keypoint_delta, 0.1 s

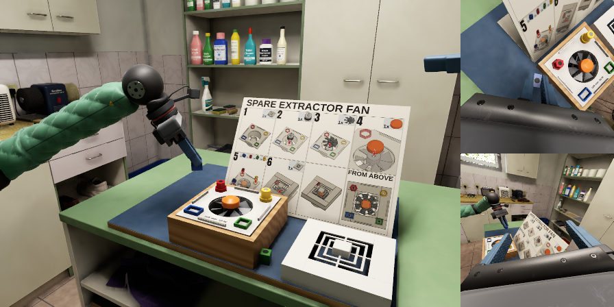R 322 -2 455, -54 7 84, 77 -37 52, 110. L -88 244 689, 50 86 7, 13 1 -99, 15. Camera 1263, -1 32 95, 100 2 0

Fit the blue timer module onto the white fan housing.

R500500500500500500500500500 L497498478496500496506501467
